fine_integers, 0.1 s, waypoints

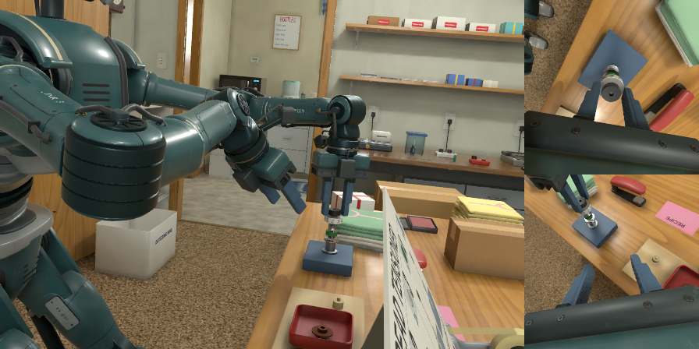R 458 -49 174, 53 46 -71, 65 -76 -1, 56. L 574 123 121, 0 1 -100, 98 20 0, 33. Base. Camera 409 -873 380, 1 98 -19, 100 1 9
45789,-4892,17426,-25156,-9290,-10246,5579,57381,12329,12120,-19821,-24335,-97,3268,0,0,0

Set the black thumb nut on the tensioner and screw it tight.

45786,-4899,17415,-25066,-9418,-10290,5579,57371,12357,12185,-13478,-28329,-67,3267,5,-7,-3
